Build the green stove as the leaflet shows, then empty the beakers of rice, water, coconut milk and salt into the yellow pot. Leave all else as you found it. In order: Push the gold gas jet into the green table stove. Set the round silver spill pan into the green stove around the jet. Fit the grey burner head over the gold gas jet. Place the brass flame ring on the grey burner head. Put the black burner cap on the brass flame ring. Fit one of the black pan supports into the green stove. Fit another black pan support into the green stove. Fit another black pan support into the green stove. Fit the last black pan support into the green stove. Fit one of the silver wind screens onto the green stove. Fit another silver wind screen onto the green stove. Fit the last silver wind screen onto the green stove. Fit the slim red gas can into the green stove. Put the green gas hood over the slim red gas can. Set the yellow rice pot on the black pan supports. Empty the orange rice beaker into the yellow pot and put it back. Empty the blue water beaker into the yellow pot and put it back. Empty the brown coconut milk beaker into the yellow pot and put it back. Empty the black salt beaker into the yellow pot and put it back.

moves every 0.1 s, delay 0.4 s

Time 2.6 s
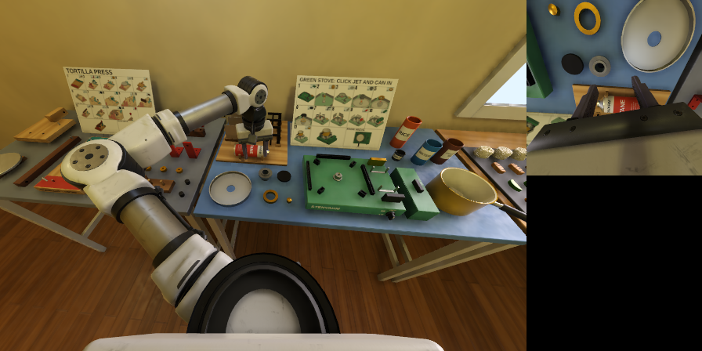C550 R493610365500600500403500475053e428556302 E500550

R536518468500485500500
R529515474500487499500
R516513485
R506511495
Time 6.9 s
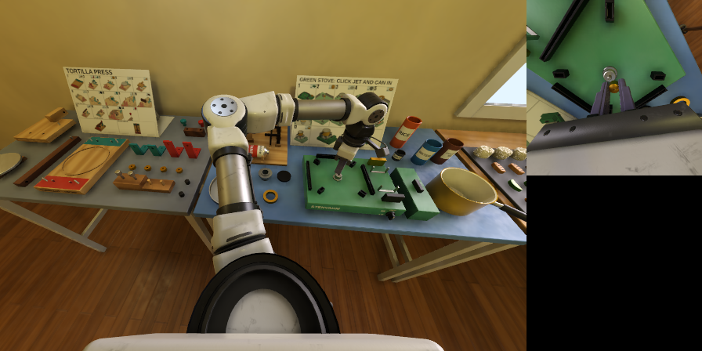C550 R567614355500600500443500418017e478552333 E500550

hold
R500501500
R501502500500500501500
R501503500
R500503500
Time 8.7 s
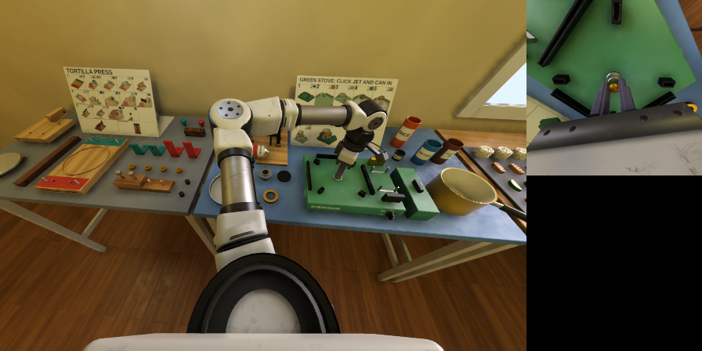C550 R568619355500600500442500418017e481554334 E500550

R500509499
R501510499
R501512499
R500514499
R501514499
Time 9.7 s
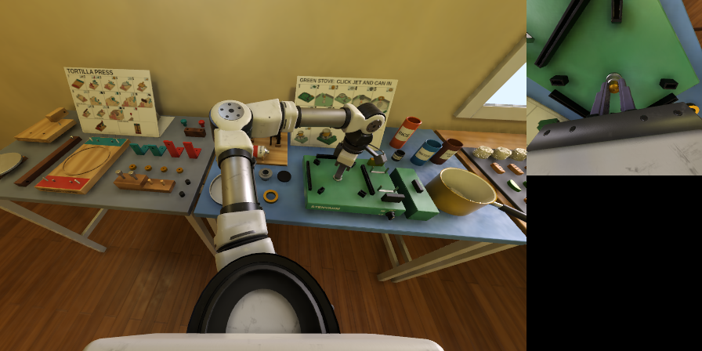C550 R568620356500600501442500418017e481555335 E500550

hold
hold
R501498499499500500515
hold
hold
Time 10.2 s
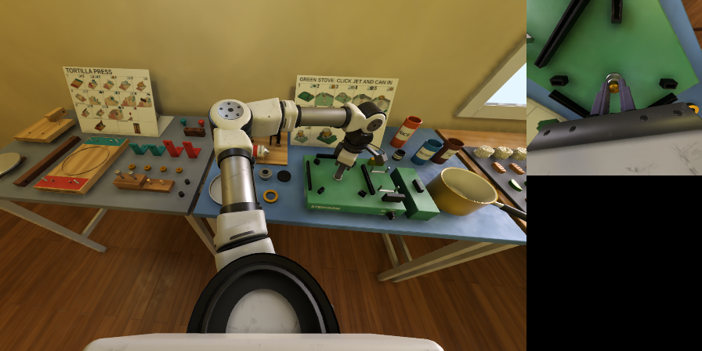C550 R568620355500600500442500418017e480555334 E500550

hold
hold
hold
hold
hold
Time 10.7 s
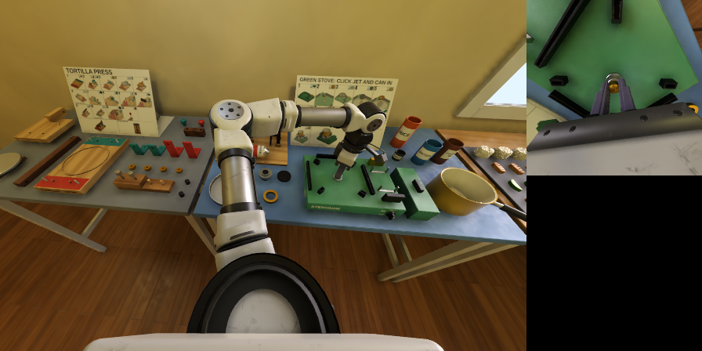C550 R568620355500600500443499418017e481555334 E500550

R500489500
R497479501
R481476503501498500500
R463480506501496500500
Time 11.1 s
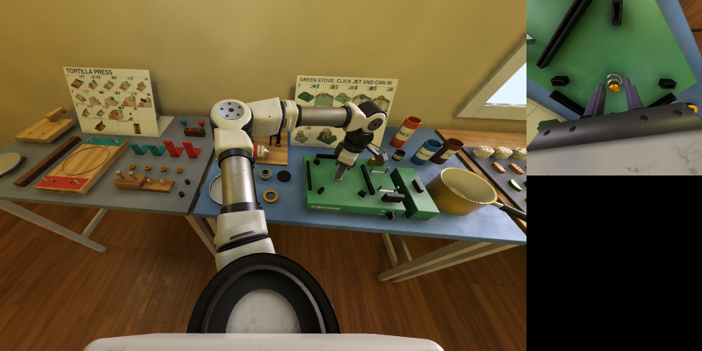C550 R568620355500600499442499418032e481555334 E500550

R448487508500496500500
R441493509500496500500
R438498510500495500500
R437500510500495500500
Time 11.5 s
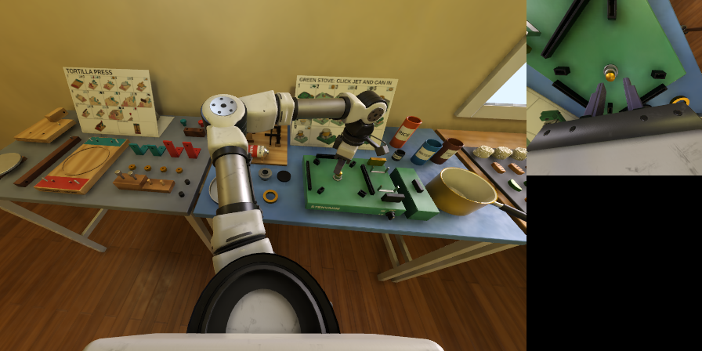C550 R563612356500600500444500417032e478551333 E500550

R437502510499495500500
R438504509500495500500
R439507509500495501500
R439510510500496501500
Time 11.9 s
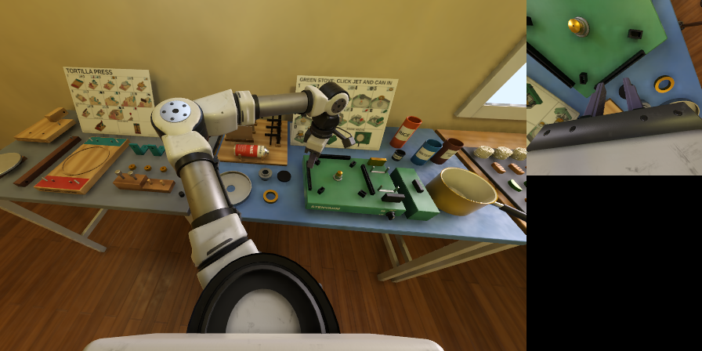C550 R538609359500600500450500414032e458549325 E500550

R439513510500496500500
R439515510500495500500
R439517509500495501500
R441519509500496501500
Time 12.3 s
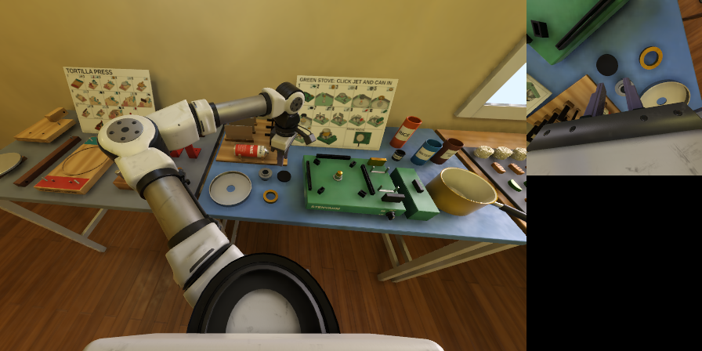C550 R512611363500600500456500410032e440551313 E500550

R448518508500496500500
R457516507500496500500
R476514504
R492512501
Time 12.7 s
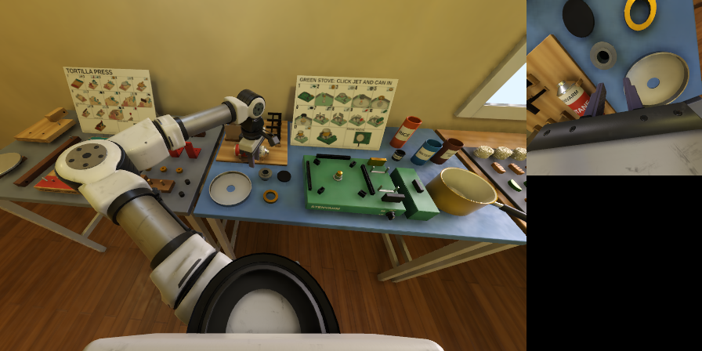C550 R486618367500600500462500408032e427555301 E500550

R500507500
hold
R500500500
R500500500
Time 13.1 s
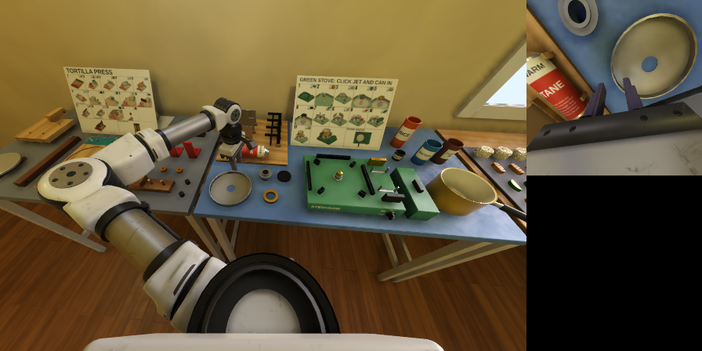C550 R471624370501600500465500406032e422560294 E500550

R501502500500500500492
R503512500
R504522500
R504526500
R503522500
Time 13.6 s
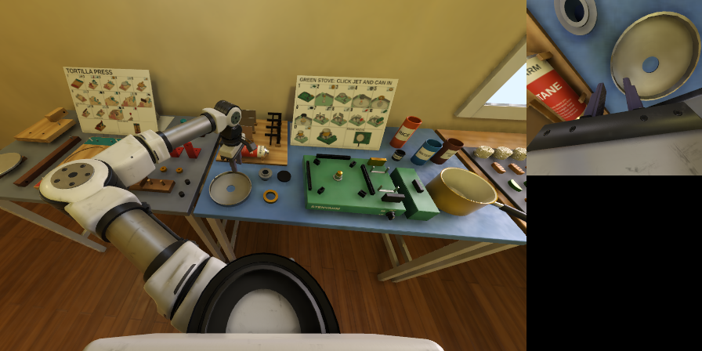C550 R471626369500600500466500406032e422561294 E500550

R501513500
hold
hold
hold
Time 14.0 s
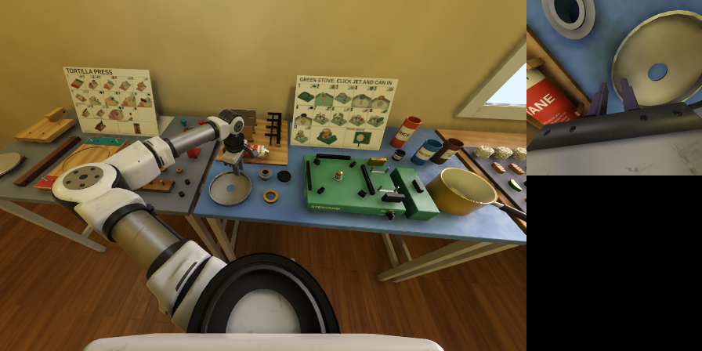C550 R473634369500600500466500406024e422564295 E500550

R500500500500500500476
hold
hold
hold
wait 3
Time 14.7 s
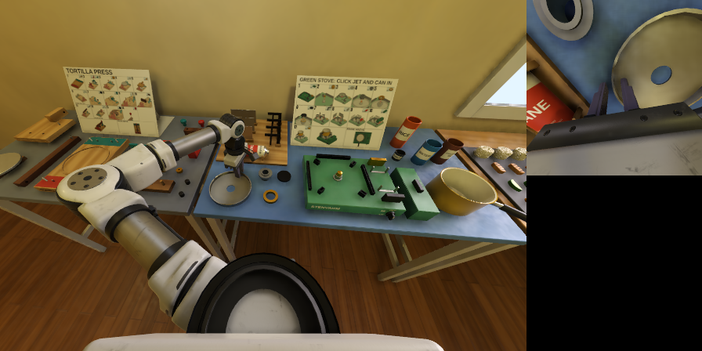C550 R473636370500600500466500406023e422566296 E500550

hold
R500493500
R502485500
R513473501500497500500
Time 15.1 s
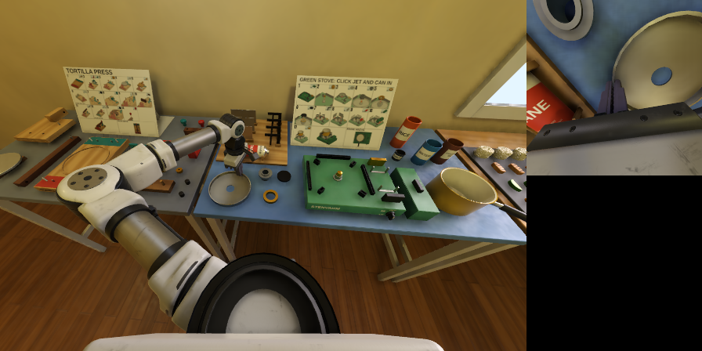C550 R473636370500600500466500406002e422566296 E500550

R526463502500494500500
R538460502500491501500
R546462502500490500500
R553469503499490500500
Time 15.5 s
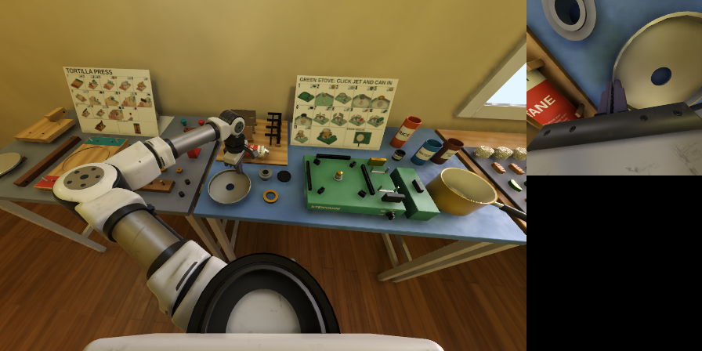C550 R474632370500600500466500406002e422564296 E500550

R557476504499490500500
R561485503500490500500
R562492503500491500500
R563497503500491499500
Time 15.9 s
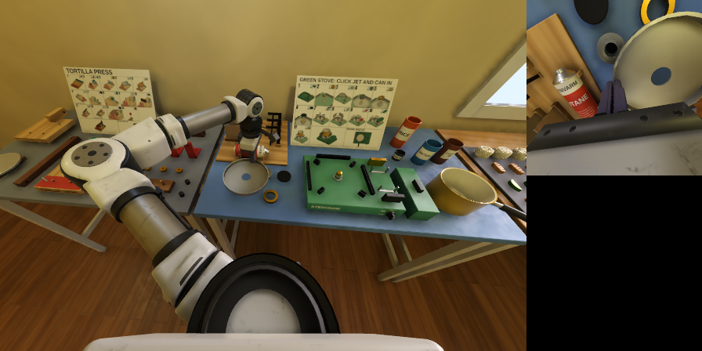C550 R491616371500600501479501402002e428556302 E500550

R563499504500491499500
R562500504500491500500
R562500503500491500500
R563500503500491500500
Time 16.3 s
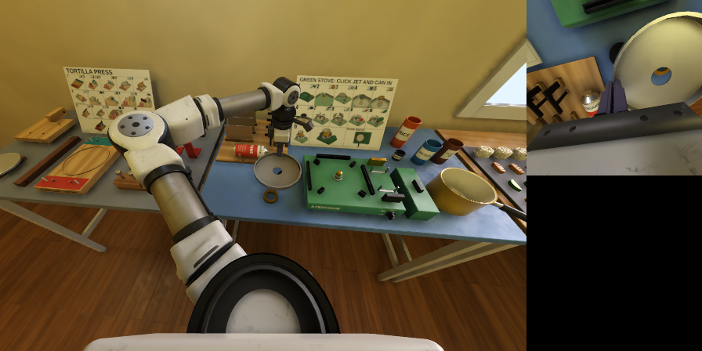C550 R516611372500600500493500400002e443550315 E500550

R561500503500491500500
R555500503500492500500
R545500503501494500500
R526504501
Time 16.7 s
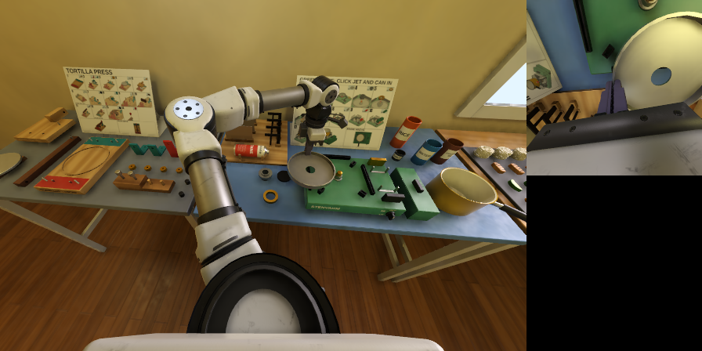C550 R543611374500600500507500400002e462550327 E500550

R509508500500499499500
R500507500
hold
hold
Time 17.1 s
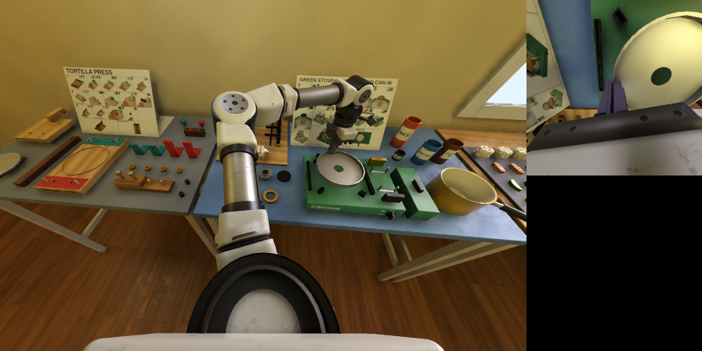C550 R565611375499600501517501401002e483550334 E500550

hold
R500501500
R501504500499500500500
R502509499
R501513499
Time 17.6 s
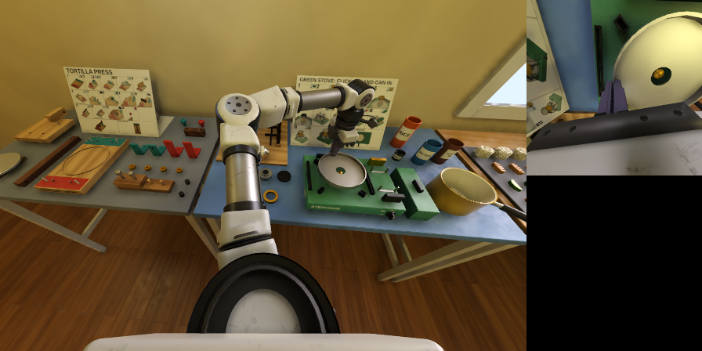C550 R565613375500600501517501402002e484552334 E500550

R500516499
R499515500
R500509500
hold
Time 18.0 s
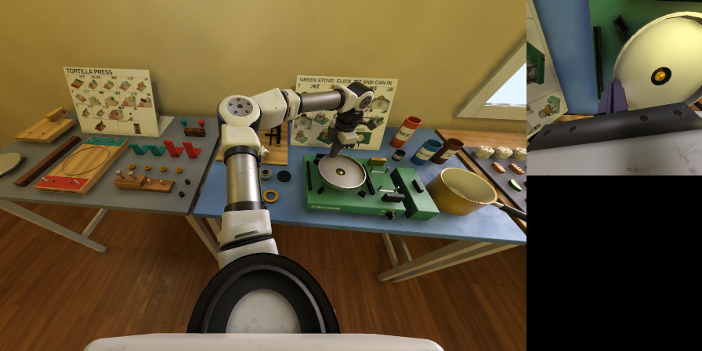C550 R566616375500600500517500402002e485553335 E500550

hold
hold
R499500500499500500500
R499501500
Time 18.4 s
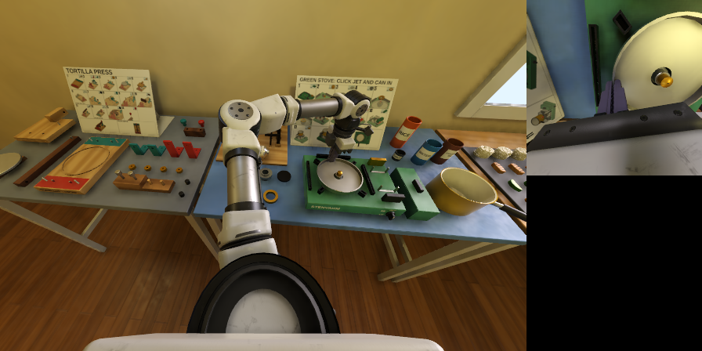C550 R566621375500600500517500402002e485555335 E500550

R500503500
R500505500
R500506500
R500505500
hold
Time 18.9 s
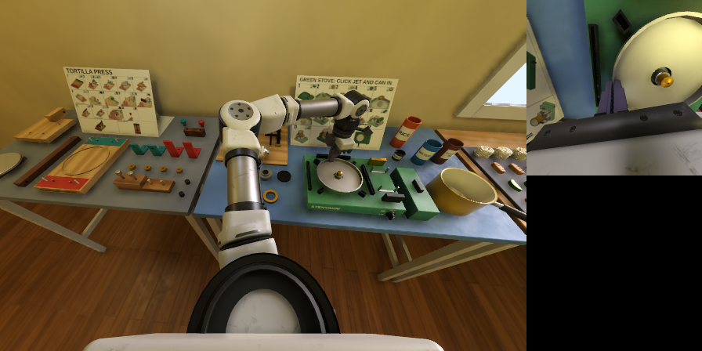C550 R566621375500600500517500402002e485556335 E500550

hold
R500500500
hold
R500500500500500500514
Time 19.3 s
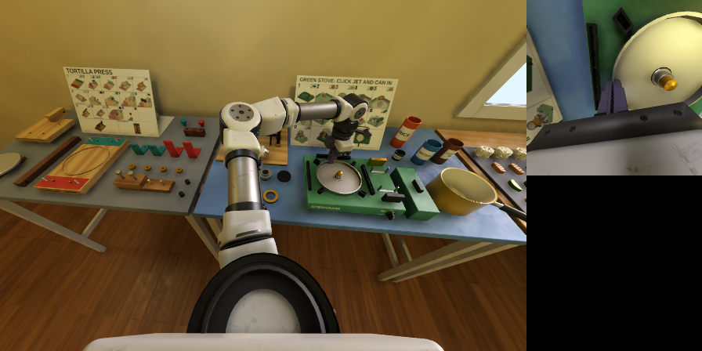C550 R566624375500600500517500402002e485557335 E500550

hold
hold
hold
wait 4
R500491500
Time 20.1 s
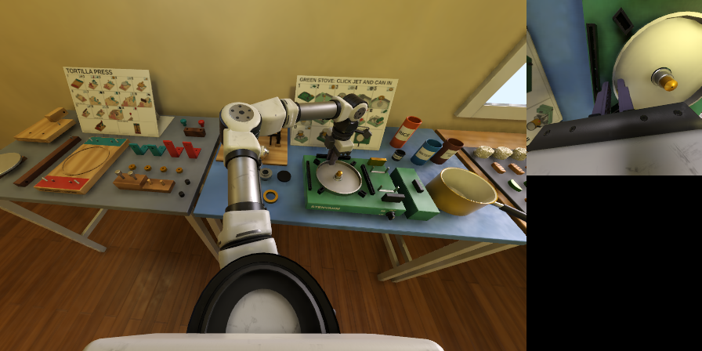C550 R566624375500600500517500402016e485557336 E500550

R497481500
R482479498500496500500
R465483495500492500500
R451487494500489500500
R444491493500487500500
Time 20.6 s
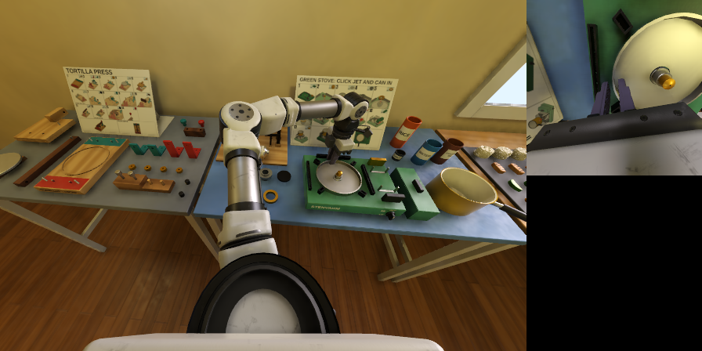C550 R566621375500600500517500402016e485556335 E500550

R442496493500487500500
R442501493499487500500
R442505493499487500500
R443508493500487500500
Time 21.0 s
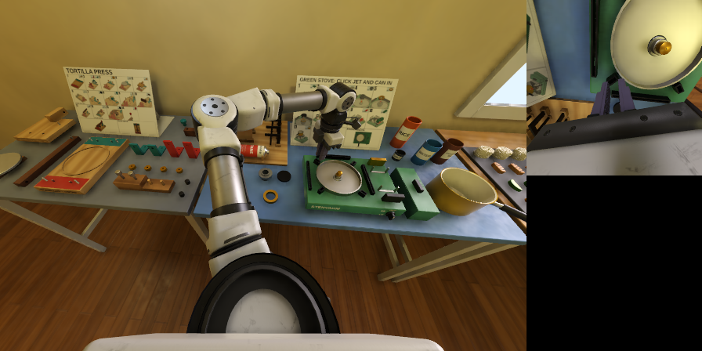C550 R550615373500600500529500404016e473551331 E500550

R443510493500487500500
R444512493500488500500
R451512494500489500500
R461511495500491501500
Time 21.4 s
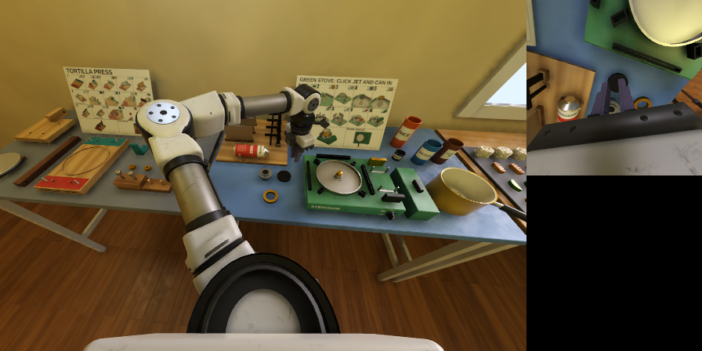C550 R525615370500600500547500412016e453548321 E500550

R478510497500495501500
R493510499
R500507500
hold
